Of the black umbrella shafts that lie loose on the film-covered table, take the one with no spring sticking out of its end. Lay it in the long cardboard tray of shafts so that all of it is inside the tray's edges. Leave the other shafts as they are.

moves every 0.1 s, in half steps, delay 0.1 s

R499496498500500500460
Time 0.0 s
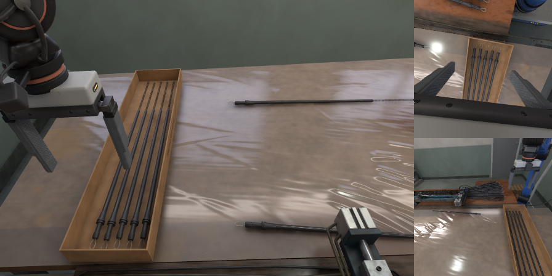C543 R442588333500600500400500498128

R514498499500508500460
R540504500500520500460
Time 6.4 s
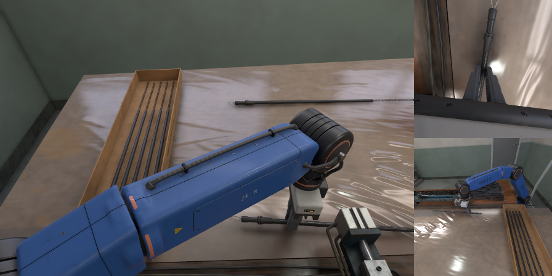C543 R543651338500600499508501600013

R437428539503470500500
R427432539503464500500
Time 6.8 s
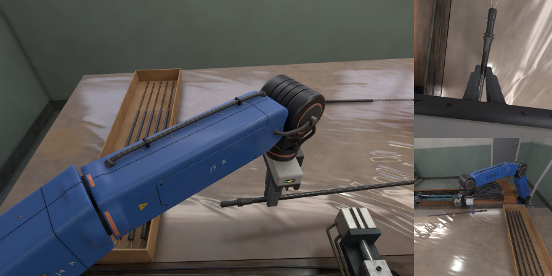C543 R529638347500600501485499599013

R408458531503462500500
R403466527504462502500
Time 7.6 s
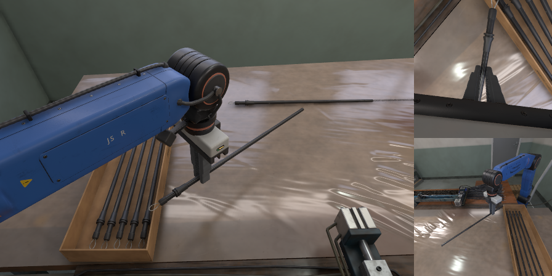C543 R487630358496600504434494575013

R394496514502462503500
R394496514502462503500
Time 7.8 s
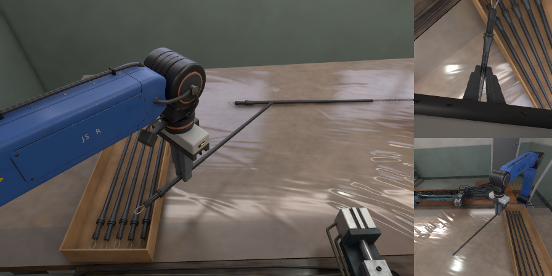C543 R476630359495600504424493565013

R395498516502462503500
R396500518502462503500
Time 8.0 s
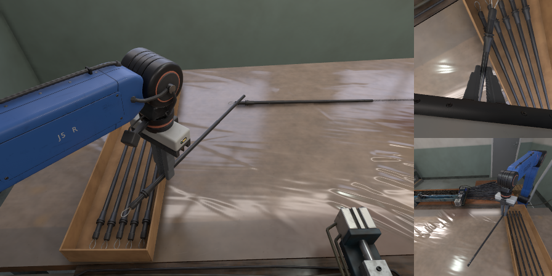C543 R465630361493600504416492553013

R396502518502462503500
R396502518502462503500
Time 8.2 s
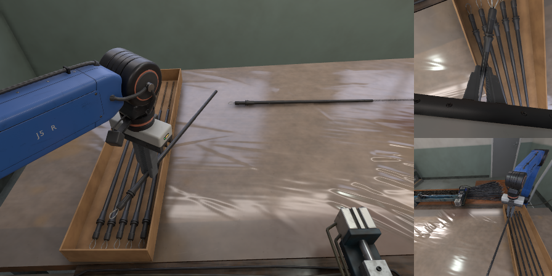C543 R454631363492600503409491540013

R394504519501462504500
R398506521501464504500
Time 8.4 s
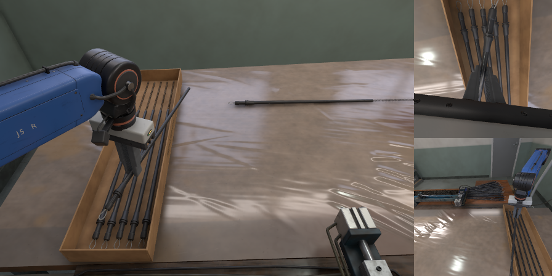C543 R443632365491600503404490527013

R407506519501466504500
R419506518501472504500
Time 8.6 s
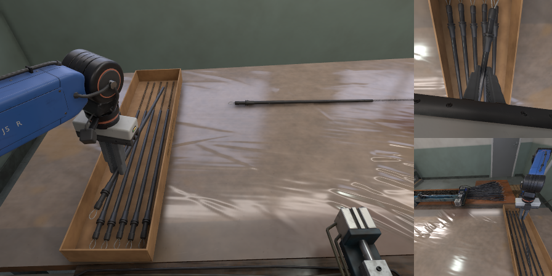C543 R432633368489599501402489514013

R434506515501482504500
R451504511
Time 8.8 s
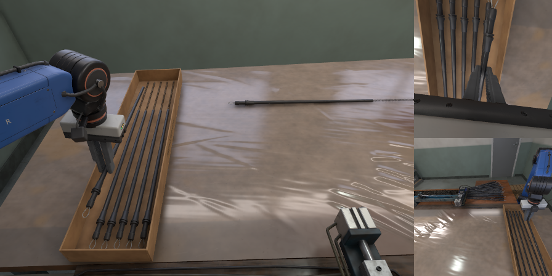C543 R424634370488599500401488504013

R474500505
hold
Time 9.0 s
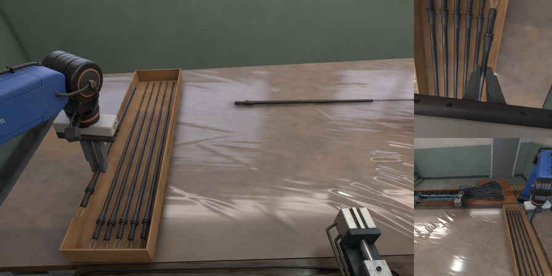C543 R420635371487599500401487503013

R499494498
hold
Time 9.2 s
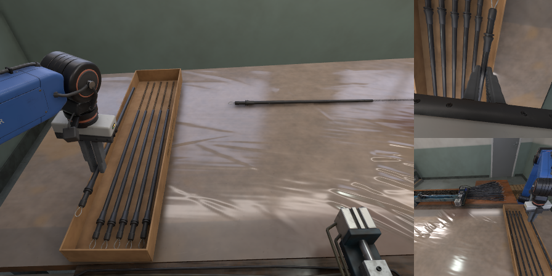C543 R420635371487599500401487503013

R499498498
R496514498502498499500
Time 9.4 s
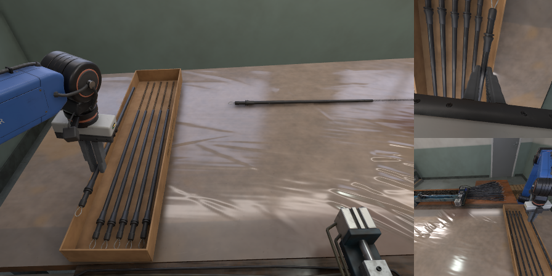C543 R420635371487599500401487503013

R493532498
R492544499
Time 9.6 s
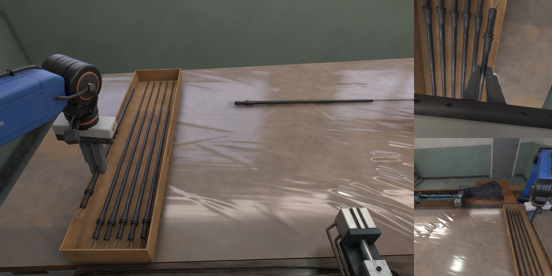C543 R419637371487599500401487502013

R492548499
R492546499
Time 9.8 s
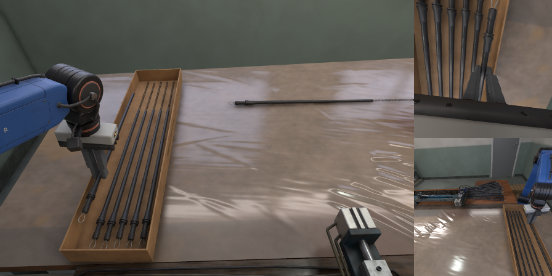C543 R418643371487599500401487502013

R493540498
R493532498
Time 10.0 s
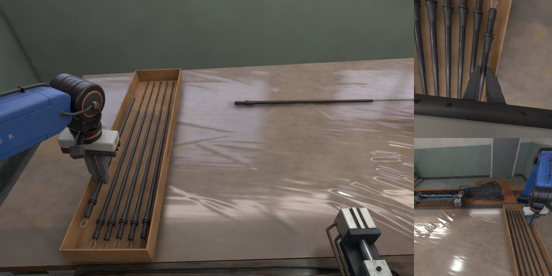C543 R418648371487599500401487502013

R493526498
R494518499
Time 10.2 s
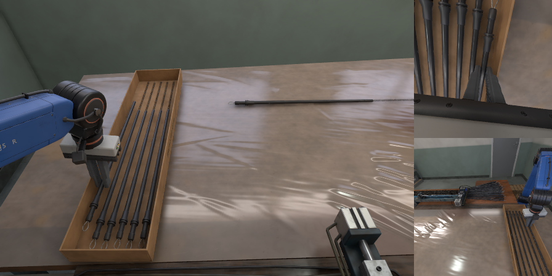C543 R417652371487599500401487502013

R497512500
hold
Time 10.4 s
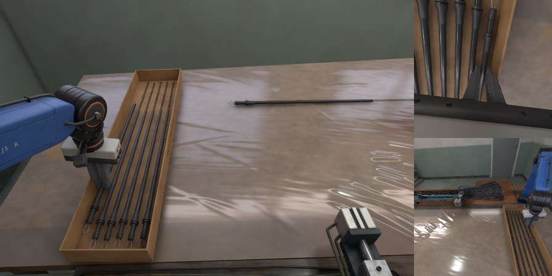C543 R417654371487599500401487502013

R499496498
hold
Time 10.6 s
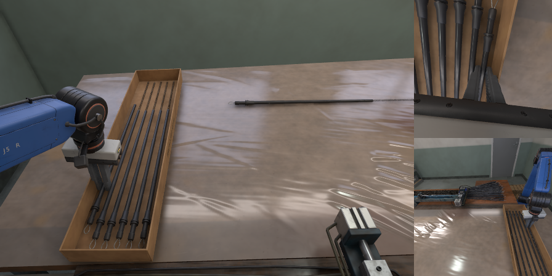C543 R417655371487599500401487502013

hold
R499496498502500499510
R499496498502500499504
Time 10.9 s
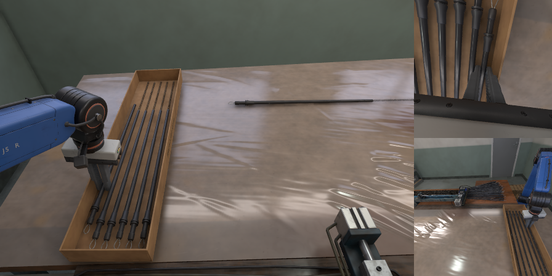C543 R417655371487599500401487502013

hold
hold
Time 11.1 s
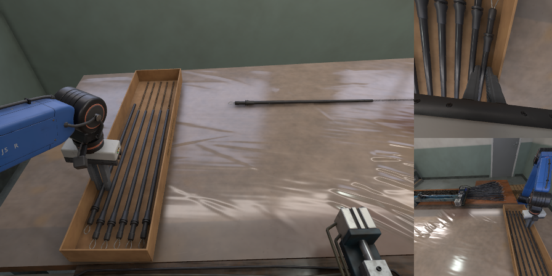C543 R417655371488599501401488502023

hold
hold
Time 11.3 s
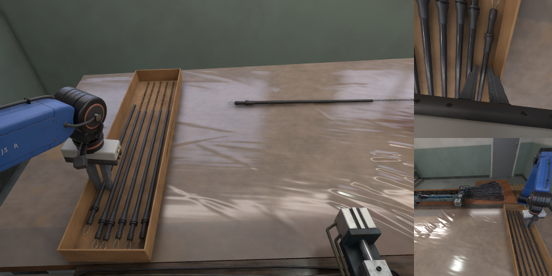C543 R417655371488599501401488502017

R499494498
R499482498
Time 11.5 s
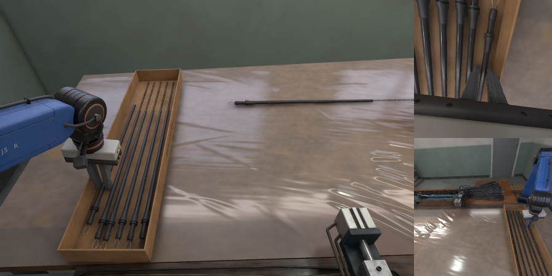C543 R417655371488599501401488502017

R502468499
R506448498
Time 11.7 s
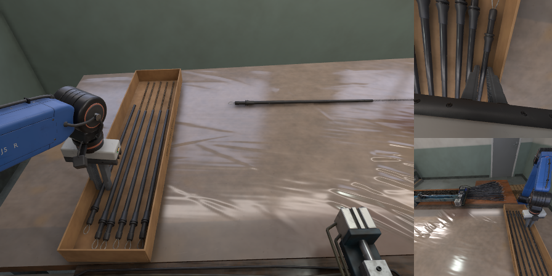C543 R417654371488599501401488502017

R509430498
R510412500
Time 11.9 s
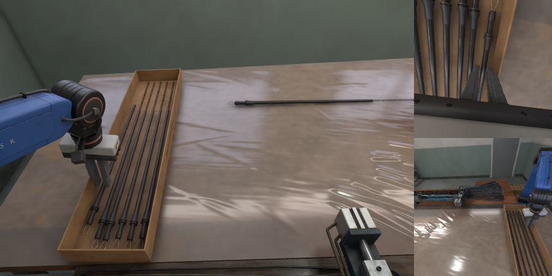C543 R418647371488599501401488502017

R510404500500500500540
R510400497500500500540
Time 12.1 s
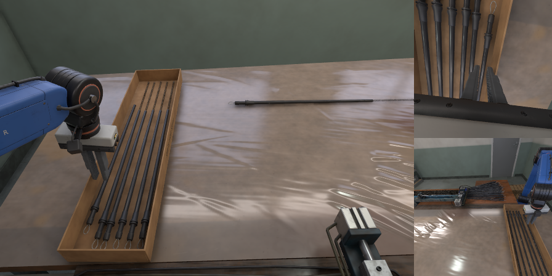C543 R419640371488599501401488502017

R510404497500500500540
R509420498500498500540
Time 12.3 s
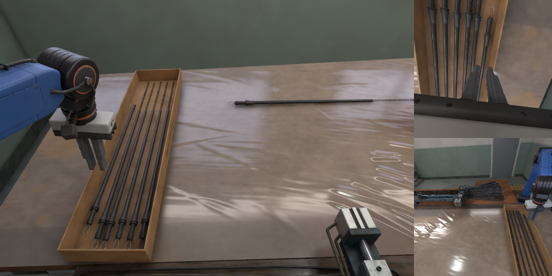C543 R420630371488599501401488502025

R506442498500498500524
R502468499
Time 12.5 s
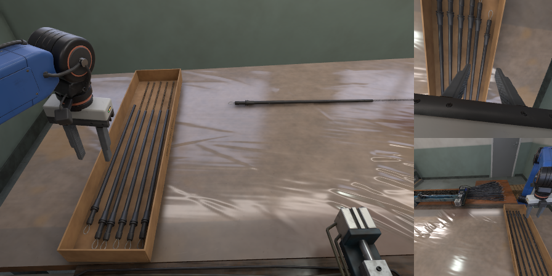C543 R422620371488599501401488501057

R499486498
hold
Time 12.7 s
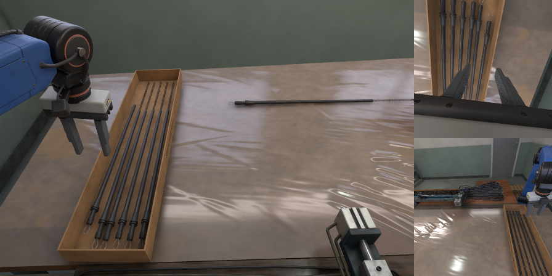C543 R422618371488599501401488501068

hold
hold
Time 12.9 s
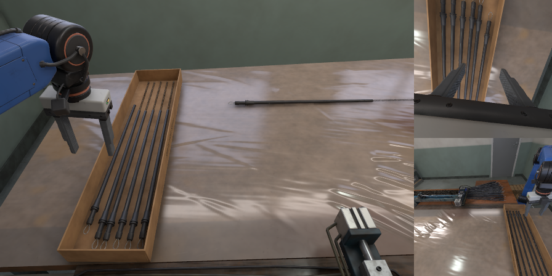C543 R422617371488599501401488501080

hold
hold
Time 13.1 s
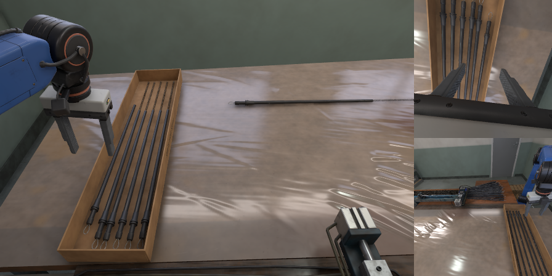C543 R422617371488599501401488501080

hold
hold
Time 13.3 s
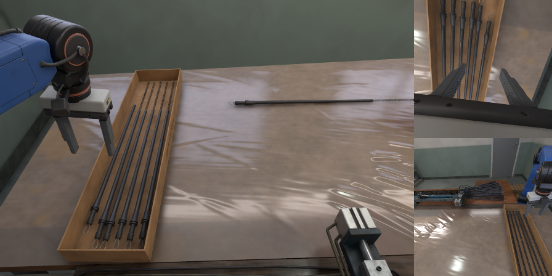C543 R422617371488599501401488501080

hold
hold
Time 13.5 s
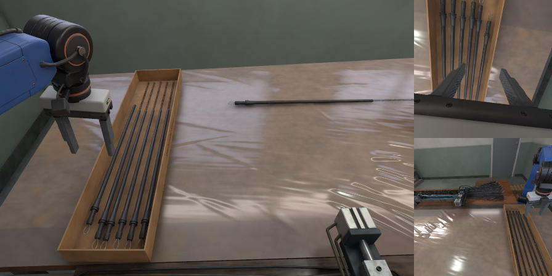C543 R422617371488599501401488501080

done
